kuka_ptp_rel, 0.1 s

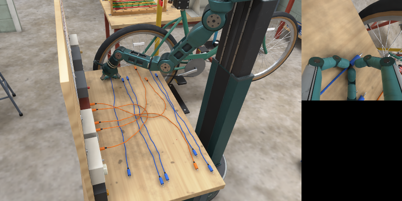R joints 39 28 71 8 -65 111, 471 -393 8, -11 -53 -84, -93 -24 28, 14, tips 0 -15 137, 14 8 136, -14 8 136. Torso joints 726. Base. Camera 796 858 938, -33 -67 -66, -91 41 5

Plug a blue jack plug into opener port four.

PTP_REL {A1 0.05, A2 -0.06, A3 -0.12, A4 0.04, A5 0.17, A6 -0.08}
GRIP(6.0)
SET_thumb({thumb_x 0.0, thumb_y 1.4, thumb_z 0.0})
